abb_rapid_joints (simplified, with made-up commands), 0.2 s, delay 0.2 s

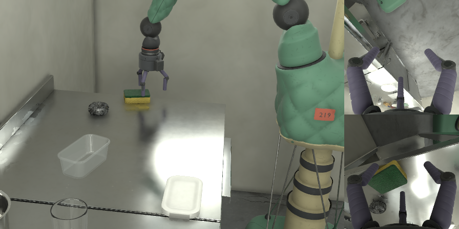R joints 95 13 32 89 4 26 -113, -6 -655 858, 0 0 -100, -27 96 0, 102. L joints -31 29 10 88 -19 64 41, 493 -48 1142, 0 0 -100, 0 100 0, 102. Torso joints 285. Camera 1678 -404 1557, -90 -9 -42, -12 99 4
T_ROB_R: MoveAbsJ [94.5,13.2,31.5,89.3,3.6,26.2,-113.3], v10, fine, tool0;
T_ROB_R: g_MoveTo 102.0;
T_ROB_L: MoveAbsJ [-31.1,29.4,10.3,87.7,-18.9,64.5,41.1], v10, fine, tool0;
T_ROB_L: g_MoveTo 102.0;
Set_torso [284.8];

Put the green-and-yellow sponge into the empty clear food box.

T_ROB_R: MoveAbsJ [94.5,14.6,32.1,88.5,3.7,24.8,-113.4], v30, fine, tool0;
